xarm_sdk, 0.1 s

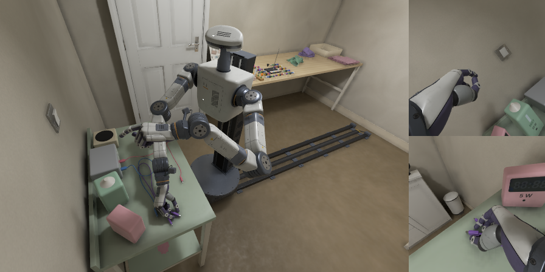R 620 278 777, -21 67 -71, 97 24 -6, 8, tips 15 31 124, 15 63 125, 6 44 74, -9 40 66, -21 39 60. L 656 153 1132, 53 -36 -77, -63 43 -64, 0, tips 33 -78 95, 29 -109 121, 5 -40 63, -10 -37 59, -22 -37 54. Base. Camera 836 627 1598, -55 -51 -66, -71 70 5
right.set_servo_cartesian([620.4, 277.7, 777.1, -175.2, -44.6, 100.7])
right.set_gripper_position(68)
right.move_thumb(14.8, 30.7, 124.3)
right.move_index(15.3, 63.1, 125.3)
right.move_middle(6.5, 43.7, 74.3)
right.move_ring(-9.5, 39.9, 66.3)
right.move_little(-21.2, 38.9, 59.7)
left.set_servo_cartesian([656.1, 152.9, 1131.9, -140.1, 0.2, -124.3])
left.set_gripper_position(0)
left.move_thumb(32.7, -78.0, 94.7)
left.move_index(28.8, -109.4, 121.1)
left.move_middle(4.9, -40.1, 63.5)
left.move_ring(-10.1, -37.4, 59.0)
left.move_little(-22.0, -37.3, 54.2)
base.move(0.0, 0.0, 0.0)

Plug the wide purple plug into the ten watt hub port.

right.set_servo_cartesian([622.7, 276.2, 776.0, -175.2, -44.6, 107.4])
right.set_gripper_position(72)
right.move_thumb(15.0, 29.9, 124.3)
right.move_index(15.0, 63.7, 125.2)
right.move_middle(6.4, 43.6, 74.3)
right.move_ring(-9.5, 40.0, 66.5)
right.move_little(-21.1, 38.9, 59.8)
left.set_servo_cartesian([655.9, 153.0, 1131.8, -140.1, 0.2, -124.4])
left.move_thumb(32.6, -77.8, 94.0)
left.move_index(29.0, -109.1, 121.3)
left.move_middle(4.9, -40.1, 63.4)
left.move_ring(-10.2, -37.7, 59.3)
left.move_little(-21.8, -37.3, 54.0)
